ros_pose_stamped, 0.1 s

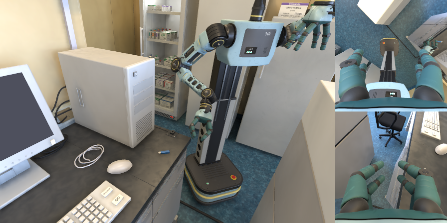R 359 -409 100, 65 -47 -60, -47 -87 17, 28, tips 19 -22 131, 19 22 131, -19 22 131, -19 -22 131. L 410 -39 513, 0 0 -100, 0 -100 0, 112, tips 19 66 131, 19 -66 131, -19 -66 131, -19 66 131. Camera 949 -759 612, -82 27 -50, 28 96 5
right_pose: {position: {x: 0.3587, y: -0.4093, z: 0.1002}, orientation: {x: 0.875, y: -0.183, z: 0.409, w: 0.183}}
right_gripper: {position: 0.0284}
right_thumb: {thumb_x: 0.0186, thumb_y: -0.0224, thumb_z: 0.1312}
right_index: {index_x: 0.0186, index_y: 0.0222, index_z: 0.1313}
right_middle: {middle_x: -0.0186, middle_y: 0.0222, middle_z: 0.1313}
right_ring: {ring_x: -0.0186, ring_y: -0.0224, ring_z: 0.1311}
left_pose: {position: {x: 0.4100, y: -0.0390, z: 0.5133}, orientation: {x: -1.000, y: 0.000, z: 0.001, w: 0.001}}
left_gripper: {position: 0.1117}
left_thumb: {thumb_x: 0.0186, thumb_y: 0.0661, thumb_z: 0.1310}
left_index: {index_x: 0.0186, index_y: -0.0661, index_z: 0.1310}
left_middle: {middle_x: -0.0186, middle_y: -0.0661, middle_z: 0.1310}
left_ring: {ring_x: -0.0186, ring_y: 0.0661, ring_z: 0.1310}

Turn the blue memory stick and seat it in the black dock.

right_pose: {position: {x: 0.3461, y: -0.4529, z: 0.1027}, orientation: {x: 0.821, y: -0.327, z: 0.397, w: 0.248}}
right_gripper: {position: 0.0287}
right_thumb: {thumb_x: 0.0186, thumb_y: -0.0217, thumb_z: 0.1312}
right_index: {index_x: 0.0186, index_y: 0.0224, index_z: 0.1314}
right_middle: {middle_x: -0.0186, middle_y: 0.0224, middle_z: 0.1314}
right_ring: {ring_x: -0.0186, ring_y: -0.0224, ring_z: 0.1314}
left_pose: {position: {x: 0.4102, y: -0.0392, z: 0.5131}, orientation: {x: -1.000, y: 0.000, z: 0.000, w: 0.000}}
